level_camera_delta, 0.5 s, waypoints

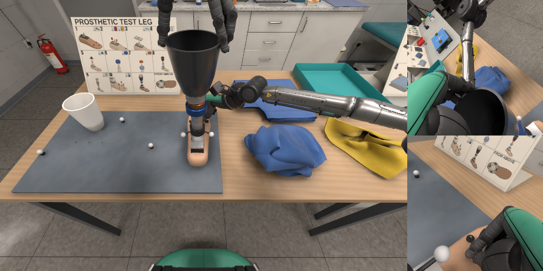R -18 408 397, -42 88 -21, -49 -2 87, 0, tips 9 51 121, 18 48 125, 6 44 73, -10 41 66, -22 39 59. L -18 113 305, 0 100 0, -99 0 17, 94, tips 15 8 124, 21 -103 125, 4 -100 126, -12 -96 121, -28 -102 104. Base. Head 0 42. Camera 1267, 0 77 64, 100 0 0

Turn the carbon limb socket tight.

R502512498498500498500t505491504i499502501m500500500r500500499l500500499 L500502502499449500502t500506498i500494498m500492499r500491500l500493496 B500500500
